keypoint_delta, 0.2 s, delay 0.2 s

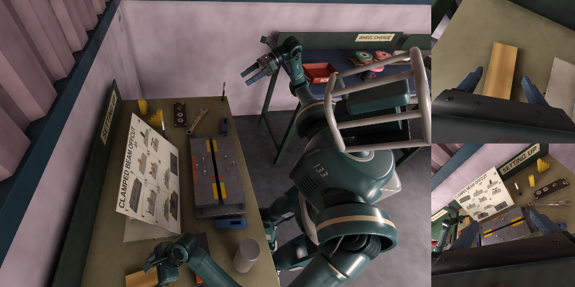R 152 489 798, -79 57 -21, -4 29 96, 110. L -169 847 155, -55 81 -19, -31 1 95, 84. Base. Camera 896, 4 75 66, 100 -5 0

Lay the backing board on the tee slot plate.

R500500500 L498506498501499501500500501 B500500500
